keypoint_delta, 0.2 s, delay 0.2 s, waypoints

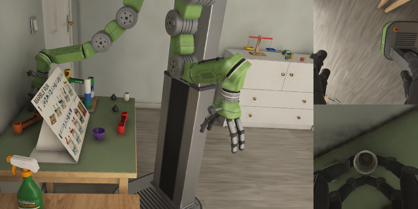R -594 649 1385, -26 96 9, 33 0 94, 26, tips 19 -21 146, 18 21 146, -18 5 140, -18 -5 140. L 267 476 824, 0 100 0, -58 0 81, 126, tips 18 74 147, 18 -74 147, -18 -74 147, -18 74 147. Base. Camera 688, 4 41 91, 100 -9 0

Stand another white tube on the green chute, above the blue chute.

R520431510511501521514502489t500534482i500454474m500474483r500526483 L501500500500500499500501499 B501500500
